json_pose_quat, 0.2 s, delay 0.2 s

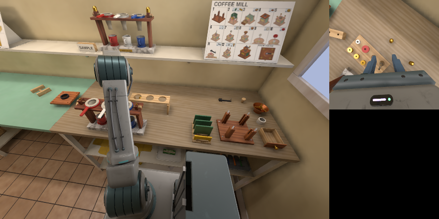R 357 -621 1016, 27 -29 -92, -75 -67 -1, 44. Base. Head -83 46. Camera -67 69 1533, 8 -69 -72, -99 -12 0
{"arm": {"position": [0.357, -0.621, 1.016], "rotation": [0.076, 0.894, -0.402, 0.185], "gripper": 0.044}, "base": [0.000, 0.000, 0.000], "head": [-1.449, 0.800]}

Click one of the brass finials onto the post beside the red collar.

{"arm": {"position": [0.363, -0.680, 0.944], "rotation": [0.081, 0.901, -0.378, 0.198]}}
